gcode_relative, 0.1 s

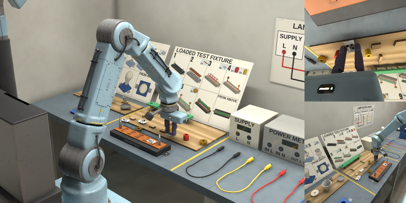R 484 11 42, 1 0 -100, -2 100 0, 22. Camera -598 -945 736, 67 65 -37, 69 -72 -1

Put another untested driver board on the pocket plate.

G91 G1 X-7.9 Y8.4 Z2.9 A0.0 B0.0 C-9.1 S12.2
